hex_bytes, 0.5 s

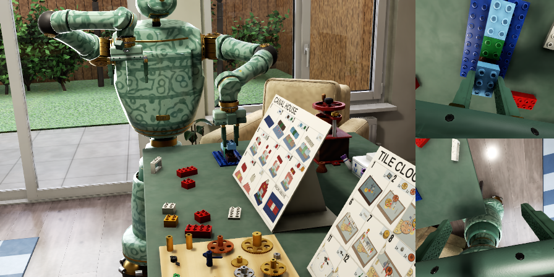R -291 260 1705, 0 100 0, -99 0 -13, 110. L 61 486 1631, 1 100 1, 99 -1 17, 30. Base. Camera 560, -1 27 96, 100 4 0

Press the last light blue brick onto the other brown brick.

8008008008008008000008258179358187DE803D00800800800
